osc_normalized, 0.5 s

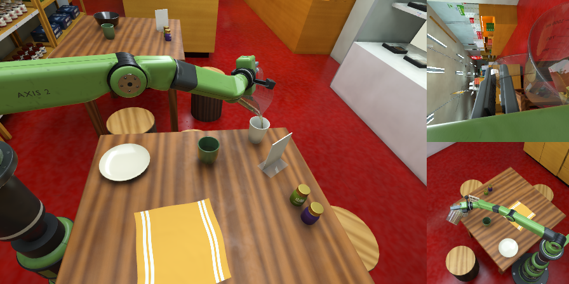R 692 372 258, 55 82 -12, 17 -25 -95, 9. Camera 409 -307 593, 16 68 -71, 99 -15 8

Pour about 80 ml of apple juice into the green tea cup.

[0.017, -0.028, 0.016, 0.054, 0.017, 0.000, 0.99]
